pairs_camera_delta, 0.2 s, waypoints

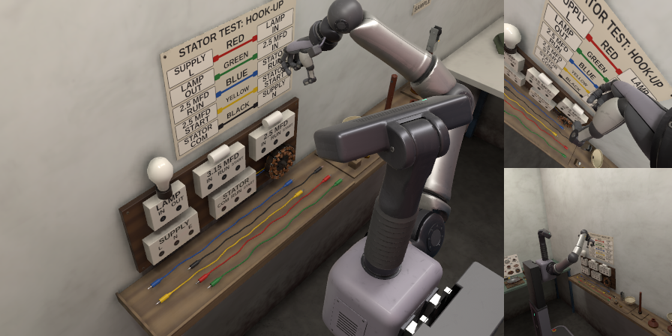R 97 -204 1158, -6 79 61, -71 -46 53, 27, tips 13 7 94, 14 57 91, 5 37 62, -9 34 56. Base. Camera 1181, -1 -72 -70

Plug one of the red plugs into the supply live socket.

position x=-31 y=+71 z=+30 rotation rx=-3.9 ry=-2.1 rz=+1.5 grip=-11 thumb thumb_x=+1 thumb_y=+11 thumb_z=-4 index index_x=+0 index_y=-3 index_z=+0 middle middle_x=+0 middle_y=+0 middle_z=+0 ring ring_x=+0 ring_y=+0 ring_z=+0 | base forward=+0 left=+0 turn_left=+0.0
